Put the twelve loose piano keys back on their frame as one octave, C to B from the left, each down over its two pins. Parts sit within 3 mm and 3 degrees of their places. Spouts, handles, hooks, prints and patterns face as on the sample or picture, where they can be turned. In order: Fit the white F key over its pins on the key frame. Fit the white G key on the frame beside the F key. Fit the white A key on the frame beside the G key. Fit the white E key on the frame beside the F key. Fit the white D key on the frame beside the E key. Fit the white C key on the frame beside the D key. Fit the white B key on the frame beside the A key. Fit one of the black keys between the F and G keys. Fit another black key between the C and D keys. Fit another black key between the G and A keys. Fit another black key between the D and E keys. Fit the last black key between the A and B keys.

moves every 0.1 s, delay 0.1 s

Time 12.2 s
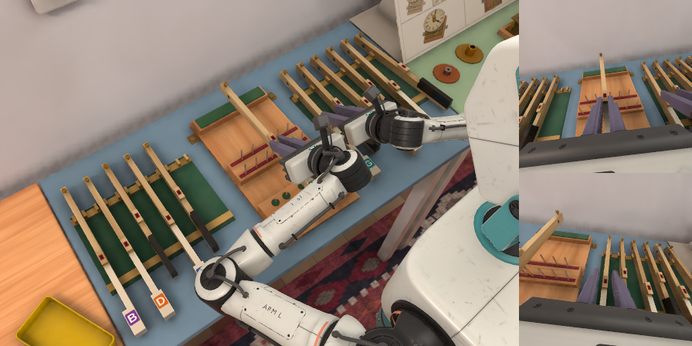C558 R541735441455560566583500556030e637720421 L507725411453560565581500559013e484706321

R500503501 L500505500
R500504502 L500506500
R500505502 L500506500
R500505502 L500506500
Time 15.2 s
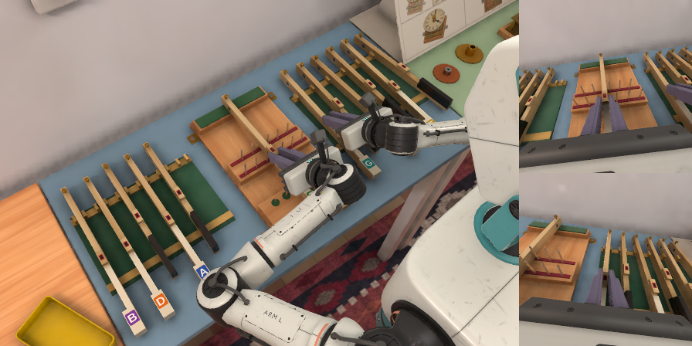C558 R541742443456561566583499556013e640722420 L507736411453560565581500559017e484711318

R500476499 L500481500
R499468499 L498478499
R497466498 L495482497
R493467495 L489489493
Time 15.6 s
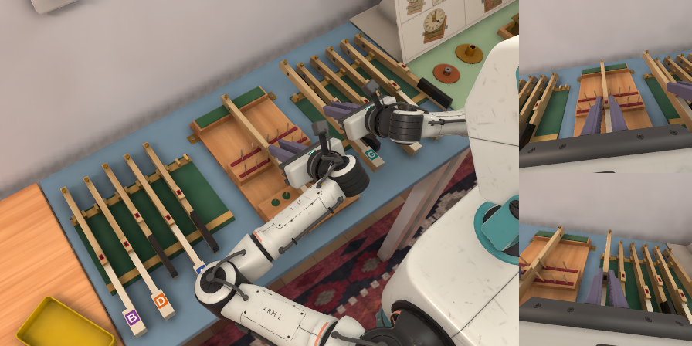C558 R540733443456561566583499556013e636719423 L507729411453560565581500559017e484707320

R488474491 L480495488
R484482488 L472499482
R480491486 L463500477
R477497484500499501500 L457500473501500501500
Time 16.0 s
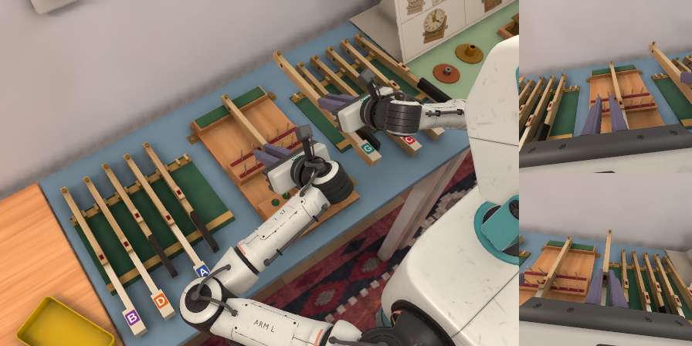C558 R536721439456561566583499556013e625715424 L499726406453560565581500559017e478705312

R476500483 L454500472
R476500482500499500500 L454501471
R475500482 L453500471
R475500482500499500500 L453500471
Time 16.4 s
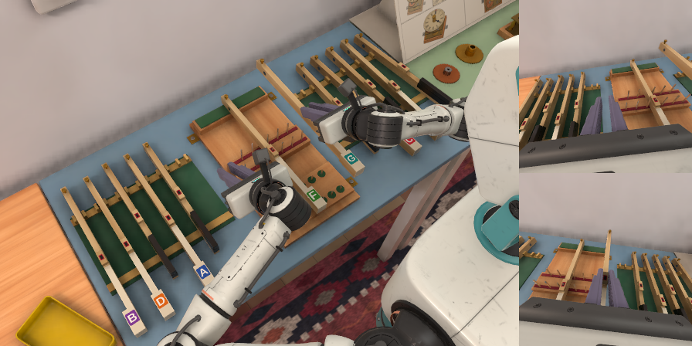C558 R524721431455561565582500557013e613715421 L477726391453559565581500559017e470701288

R476500482500498501500 L454501471
R478501483e479502488 L455502472
R481503486 L461507476
R485504489 L467512480501500501500
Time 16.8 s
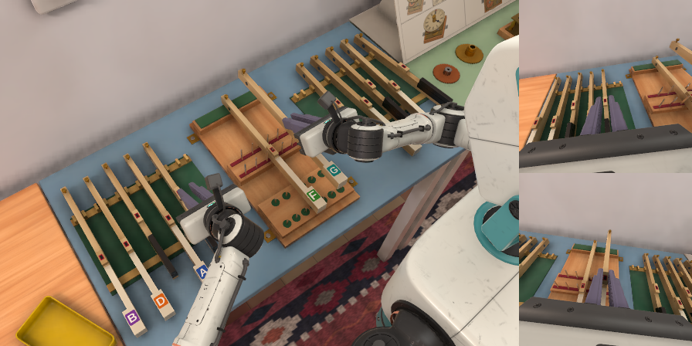C558 R514721423454561565581500558013e602715417 L457727379453559565581500559017e469693264

R490505492 L477515486
R494505495 L487515491
R497505498 L494513496
R499504500 L498509499
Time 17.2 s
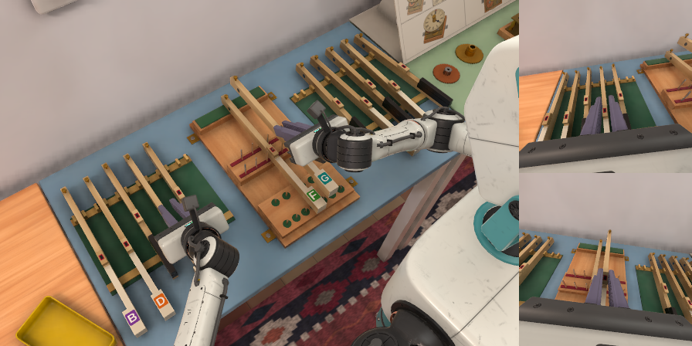C558 R510723420453560565581500558013e598715414 L449732373453558566581500558017e472690254

L500505500
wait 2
L500500500500500500513
R500502500
R501503500 L499501500
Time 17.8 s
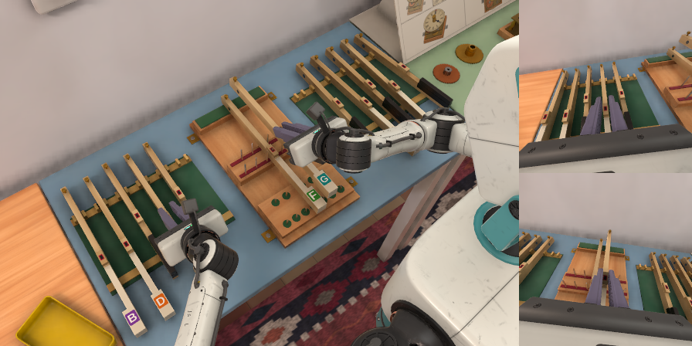C558 R510724420453560565581500559013e598715413 L448735373452558566581500559017e472691254

R501505500 L499503500
R500505499 L499504501
R500505499 L498504501
R500506500 L498505501
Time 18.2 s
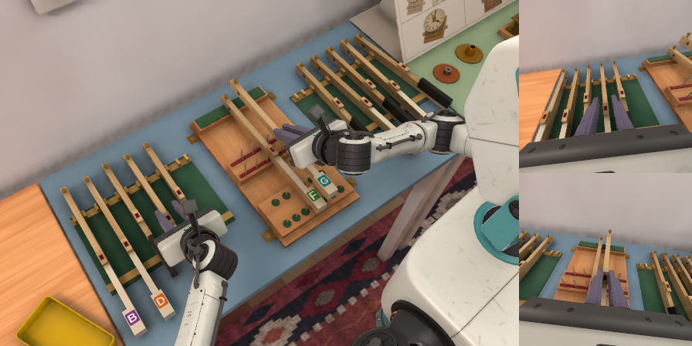C558 R510726420453560565581500559013e599716413 L447736373452558566581500559030e472691254

R499506500 L499505501
R499505500 L498505501
R500505500 L498505501
R500506500 L498505501
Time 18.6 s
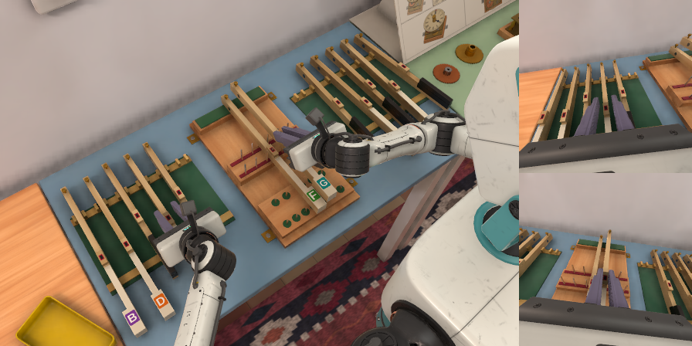C558 R510728420453560565581500558013e600717413 L447738374452558566581500559030e472692254

R500506500 L499504500
R500506500 L499504500
R500506500 L499504500
R500505500 L500504500500500499500
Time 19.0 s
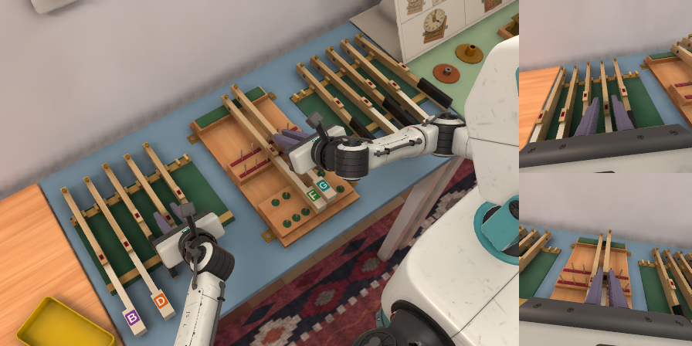C558 R510731420453560565581500559013e601718413 L446740374452558566581500559030e472692255

R500505500 L500504500
R500505500 L500504500
R500506500 L500503500
R500506500 L500502500
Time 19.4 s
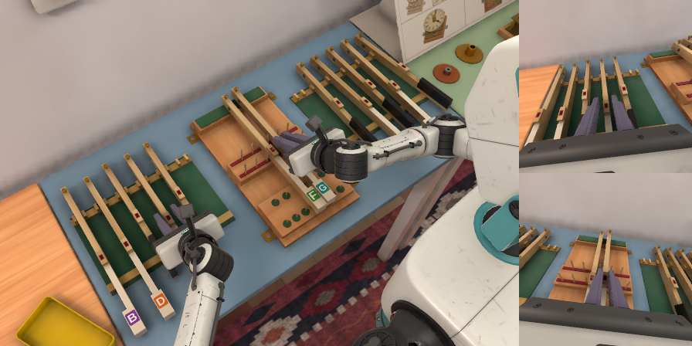C558 R510734420453560565581500559013e602719413 L446742374453559566581499559030e472693255

R500504500
R500502500 L500501500
hold
hold
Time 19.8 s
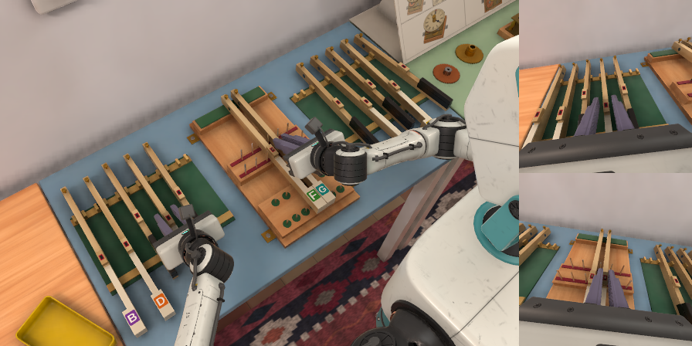C558 R510735420453560565581500559013e602720413 L446742374453558566581499559030e472693255

R500500500500500500510 L500500500500500500470
R500500500500500499504
hold
hold
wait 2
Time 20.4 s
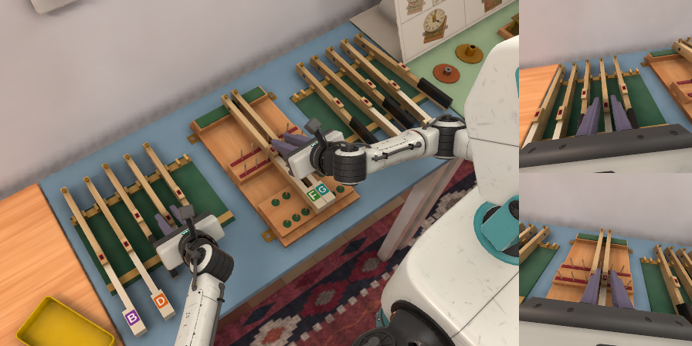C558 R510735420454561564581499559023e602720412 L446742374453558566581499559026e472693255

hold
hold
R500495500 L500493500
R500488500 L500485500
R500482500 L500476500
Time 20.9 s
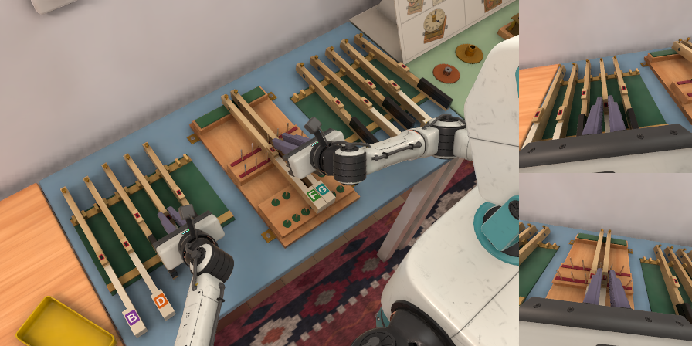C558 R510735420454561565581499559017e602720413 L446741374453559566581499559013e472693255

R500480500 L501469501
R504484502 L505466503
R509490506 L509467506
R518496511 L516474512
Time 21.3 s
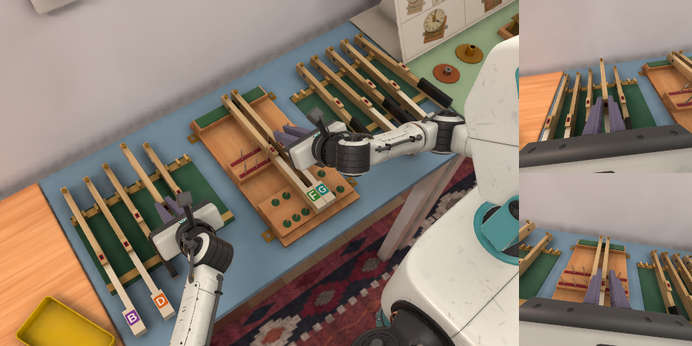C558 R510727420454561564581500559017e600716414 L447729374453559566581499559013e471689255

R526499517501500501500 L523482518
R535500522 L531491523
R541500526500501500500e545504514 L537498526
R545500528e550502512 L541500529
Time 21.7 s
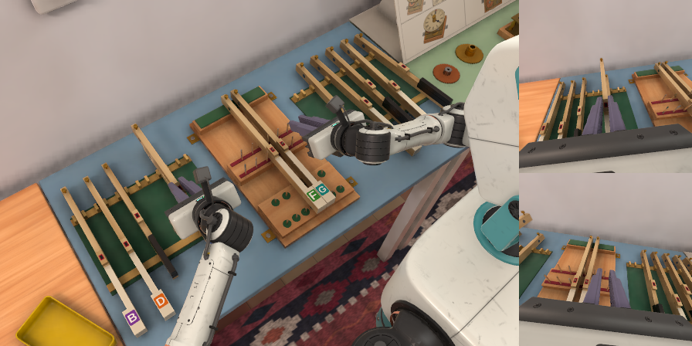C558 R521726427453560565581500559017e611717419 L457720382453559566581499559013e469692266

R546500529 L544499531
R547500530501501500500 L545500532
R547500530 L545500532
R546500529 L545500532
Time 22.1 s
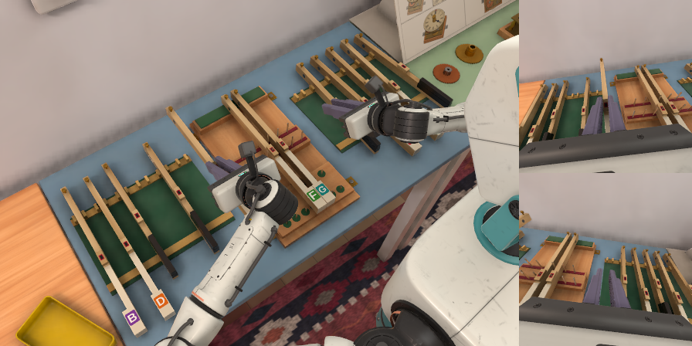C558 R539726439453560565581500558017e636716425 L473720393453559566581499559013e469698289

R546500529 L545500531
R547501529 L545500531
R547500529 L544500531
R546501529501501501500 L541500529
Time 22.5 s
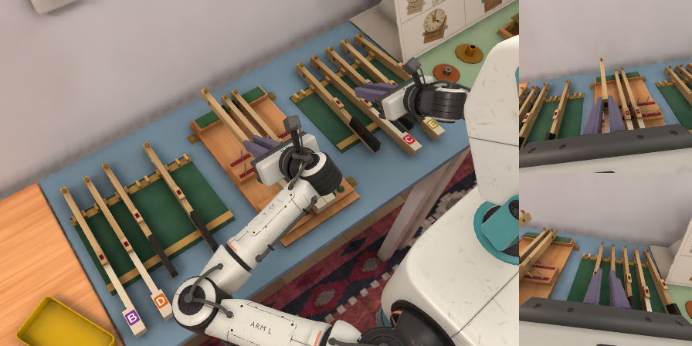C558 R560726452454559566581500558017e665706424 L493720408452559566581500559013e477702313

R543502527 L537501525
R537506523 L530502520
R530510519 L522504516
R520513513 L514505511
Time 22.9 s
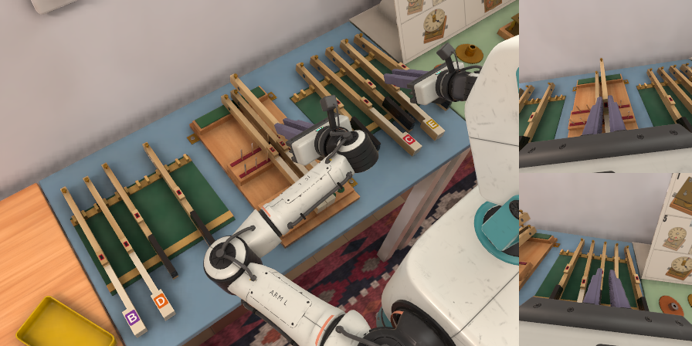C558 R581727466453558567582500557017e687685416 L511721421452559565581500559013e488702330

R512514508 L508506506
R506511504 L504505502
R502508501 L501503500
R500504500 L500502500
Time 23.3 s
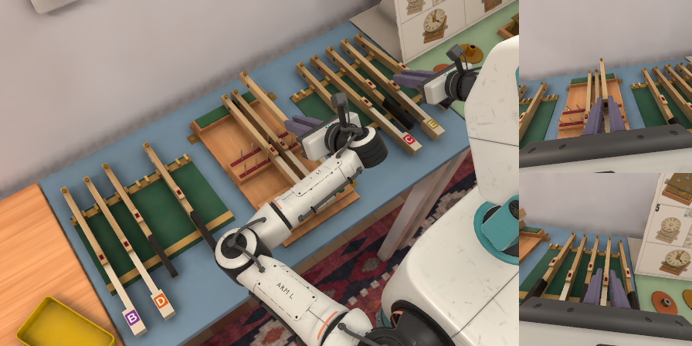C558 R587733470453558566582500557017e691677413 L516723424453558566581500559013e492702333

L500501500
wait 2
R500500500500500500513 L500500500
R500501500 L500502500
R500502501 L500504500
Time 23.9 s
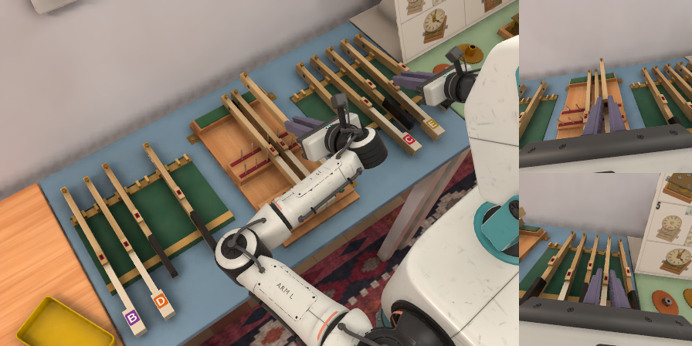C558 R587734470454558567582500557017e691678413 L516724424453559566581499559013e492703333

R500504501 L500506499
R500505501 L500506499
R500504502 L500505500
R500504502 L500505500
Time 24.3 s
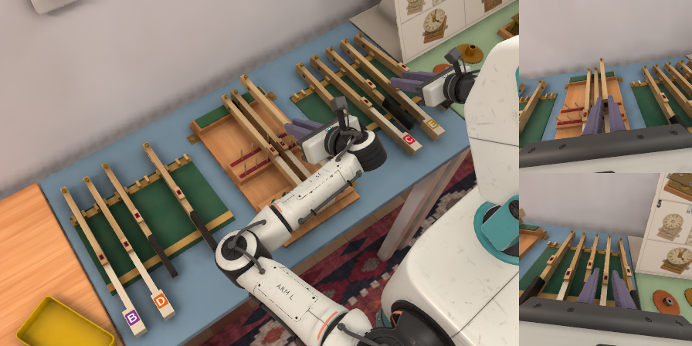C558 R587735470454558567582500557030e691679413 L516726424453559566581499559013e492704332

R500505502 L500506500499500500500
R500505502 L500506500
R500504502 L501506500
R500504502 L500506500
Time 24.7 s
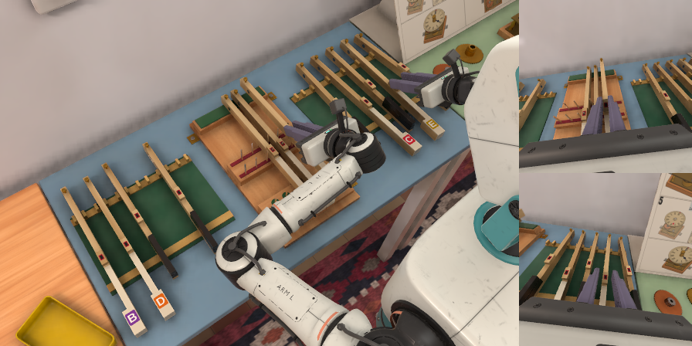C558 R587737471454558567582500557030e690680413 L516728424453559565581500559013e492705332

R500504501 L500505500
R500504501 L500505500
R500504500 L500505500
R500505500 L500506500
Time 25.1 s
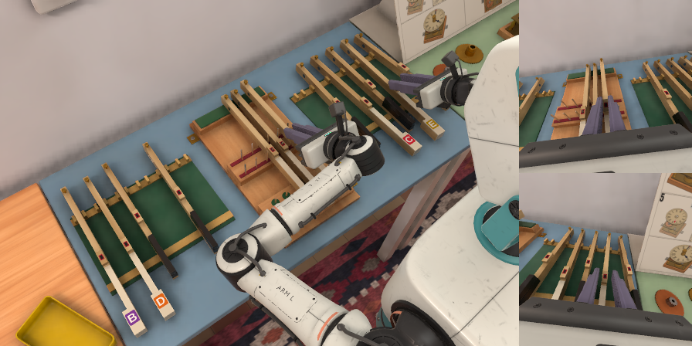C558 R587739472454558567582500557030e690681414 L516731424453559565581500559013e492706332

R500505500 L500506500
R500504500 L500505500
R500502500 L500505500
R500501500 L500505500
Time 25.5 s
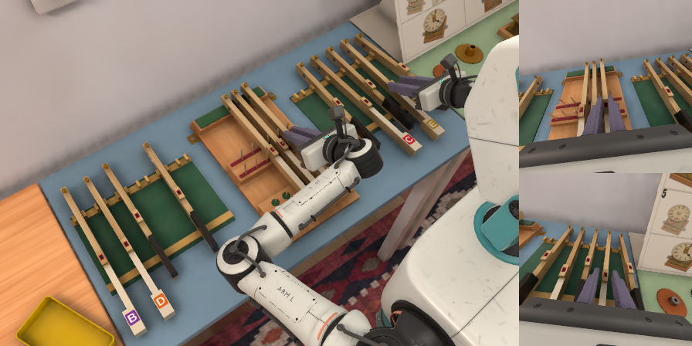C558 R587741472454558567582500557030e690682414 L516733424453559565581500559013e492707331

R500501500 L500503500
hold
hold
R500500500500500500470 L500500500500500500510
L500500500500500500504
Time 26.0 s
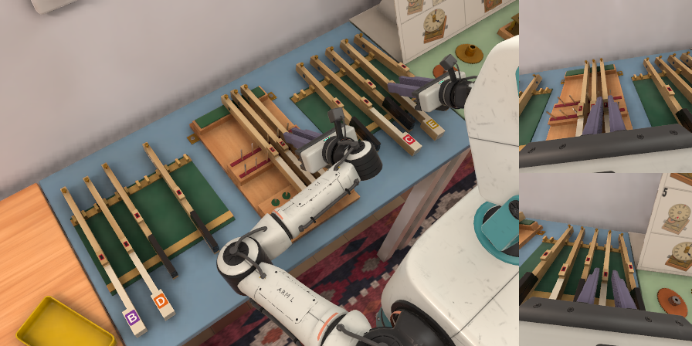C558 R587742472454558567582500557030e690682414 L516735424453559565581500559013e492707331

hold
hold
hold
hold
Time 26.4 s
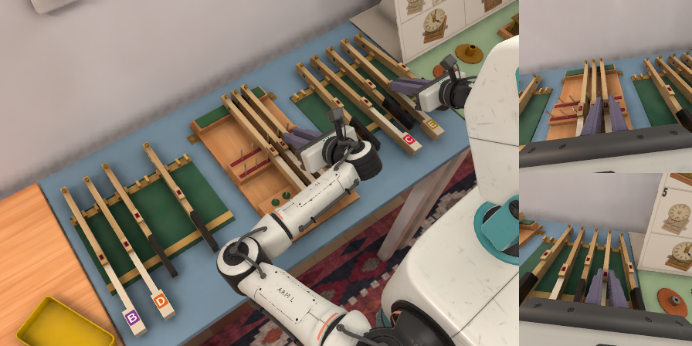C558 R587742472454558567582500557012e690682414 L516735424453559566581500559017e492707331

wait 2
R500493500 L500495500
R500485500 L500489500
R500476500 L500483499
R498469499 L499481499
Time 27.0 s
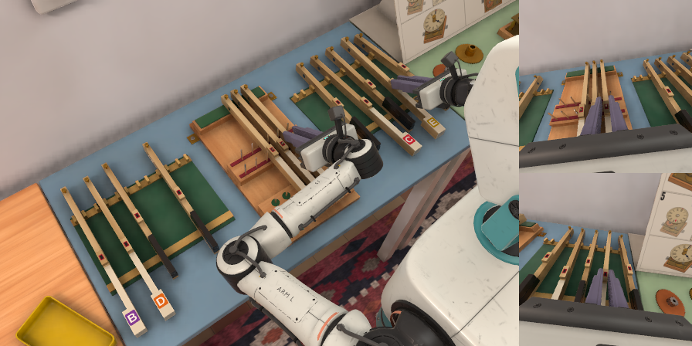C558 R587740472454559567582500557012e690681414 L516733424453559565581500559017e492706331

R494466496 L495485496
R489467492 L488490491
R480474487 L478495484
R472482482 L469499478
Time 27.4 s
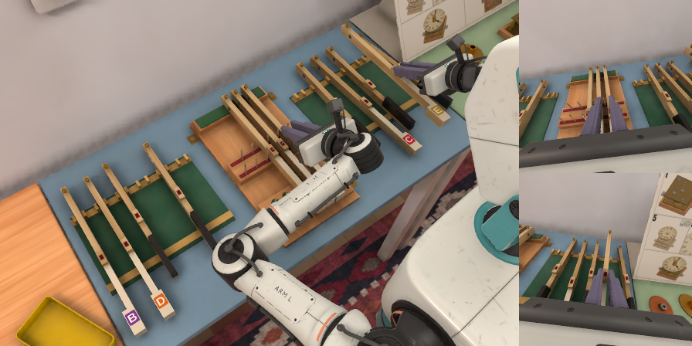C558 R584724470454559566582500557012e690679414 L513726422453559566581500559017e490703330

R465492476 L462501472e474503462
R460498472 L457501469
R456500470 L456500468
R455499469 L456500467499499500500
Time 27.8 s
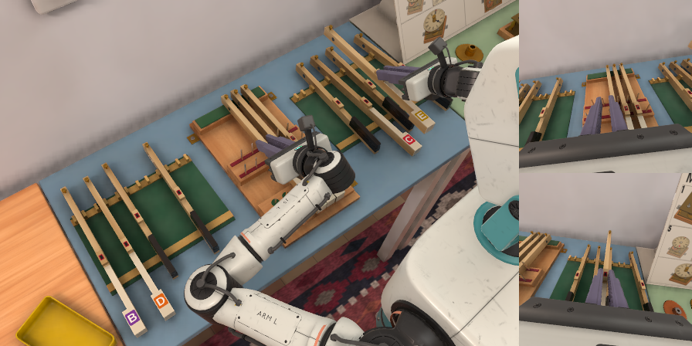C558 R570720459454559566582500557012e674698422 L497726410453559566581500559017e478704314

R455500468500499500500 L455500467
R455500468 L455500467499500499500
R454500468 L456500467
R454500468 L456500468
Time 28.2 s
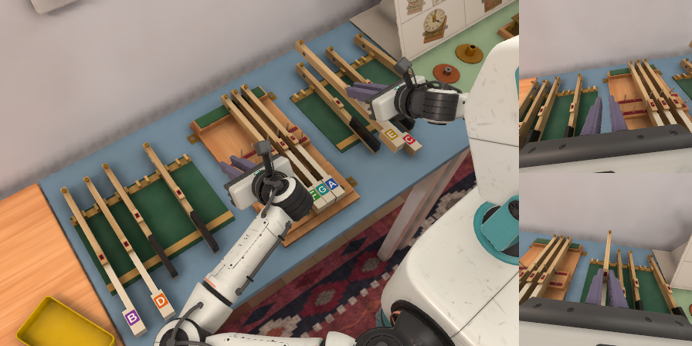C558 R550720445453559566582499558012e645711427 L478726395453560565581500559017e470700289

R455500468 L456500468
R455500468 L455501467
R455500468e446503483 L455500467499499500500
R455500468e450501480 L456500467
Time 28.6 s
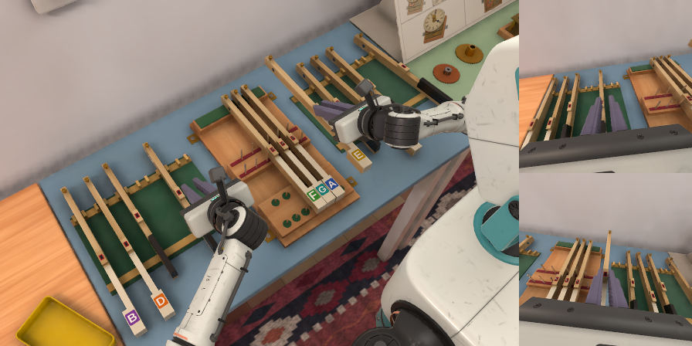C558 R530720431454559567582499558012e617714423 L458726381453560565581500559017e469692265

R457500470e455498479 L456501468
R460501472500498501500 L457503468
R467503476 L460507471500500499500
R474505481 L466511475
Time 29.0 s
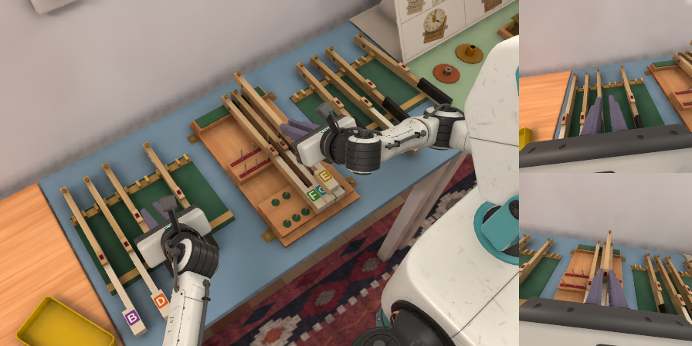C558 R513720419454559566582499558012e596713414 L441726368453561564580500559017e473683248

R482505488 L476514482499500500500
R490505493 L485516488
R496504497 L493513494
R499503499 L498509498
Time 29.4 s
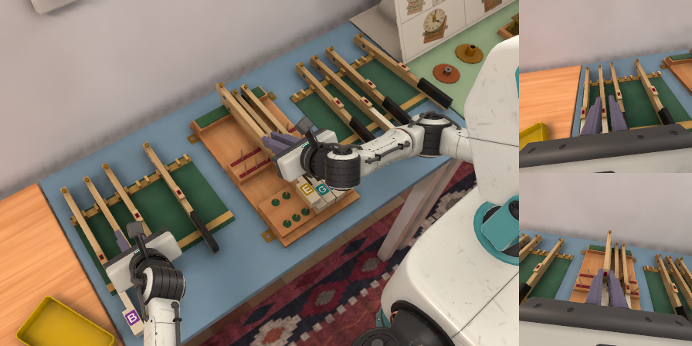C558 R503722411452558566581500559012e590713409 L428732357454562564581500559017e476680242

R500502500 L500505500
R500501500
hold
hold
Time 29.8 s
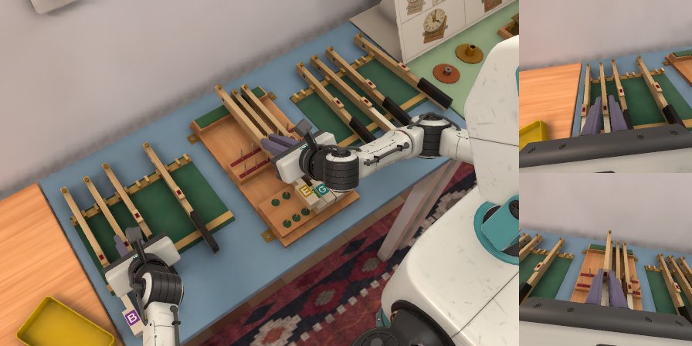C558 R502723411452558566581500559012e590713408 L427735357453562564581500559017e476681242

R500501500 L500500501500500500513
R500502500500501499500
R501504500 L499502500
R500504499 L498504500
R500505500 L498505501
